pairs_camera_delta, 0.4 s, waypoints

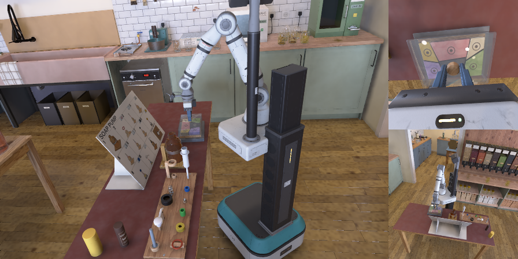R -25 -70 1572, 9 85 51, 4 -52 85, 27. Base. Camera 850, -9 -85 -51

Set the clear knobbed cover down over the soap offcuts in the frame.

position x=+1 y=+7 z=+4 grip=-6 | base forward=+0 left=+0 turn_left=+0.0
